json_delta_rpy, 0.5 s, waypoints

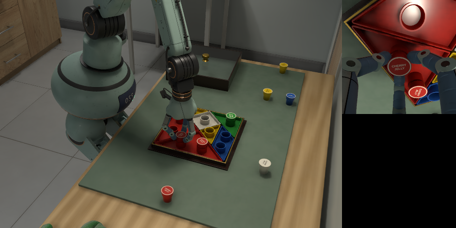R 352 -229 61, 0 -1 -100, 86 51 0, 27, tips 0 -21 146, 19 11 146, -18 11 146. Base. Camera 675 -1141 857, -29 75 -59, 93 37 0

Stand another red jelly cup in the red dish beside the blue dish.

{"arm": {"position": {"x": 0.0, "y": 0.0, "z": -4.0}, "rotation": {"roll": 0.3, "pitch": 0.0, "yaw": -0.2}, "grip": 0.09, "thumb": {"thumb_x": 0.0, "thumb_y": 0.4, "thumb_z": -0.5}, "index": {"index_x": -0.6, "index_y": -0.2, "index_z": -0.4}, "middle": {"middle_x": 0.1, "middle_y": -0.4, "middle_z": -0.1}}, "base": {"forward": -0.3, "left": -0.2, "turn_left": 0.0}}
